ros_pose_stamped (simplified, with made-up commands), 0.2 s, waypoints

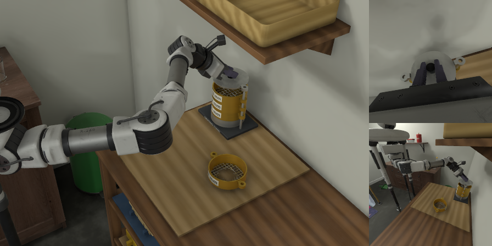R 880 359 209, 75 26 -60, 33 -94 0, 21. Camera 554 -934 1138, 10 75 -65, 99 -13 0
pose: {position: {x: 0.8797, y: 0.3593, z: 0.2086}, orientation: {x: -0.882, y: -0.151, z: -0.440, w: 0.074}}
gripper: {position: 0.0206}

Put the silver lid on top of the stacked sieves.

pose: {position: {x: 0.8801, y: 0.3591, z: 0.1982}, orientation: {x: -0.882, y: -0.150, z: -0.440, w: 0.074}}
gripper: {position: 0.0003}
